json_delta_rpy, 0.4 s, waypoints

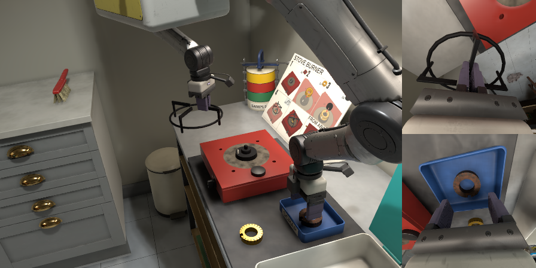R 226 -241 837, 0 0 -100, -33 -95 0, 73. L 232 231 960, 0 0 -100, -90 -44 0, 6. Base. Camera -327 -699 1460, 43 76 -49, 83 -54 -10

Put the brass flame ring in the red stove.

{"right": {"position": {"x": -145.7, "y": 51.0, "z": 2.3}, "rotation": {"roll": 0.5, "pitch": 0.0, "yaw": 0.5}}, "left": {"position": {"x": -1.0, "y": 0.6, "z": 1.2}, "rotation": {"roll": 0.3, "pitch": 0.2, "yaw": 0.0}, "grip": 0.00}, "base": {"forward": 0.1, "left": 0.1, "turn_left": 0.0}}
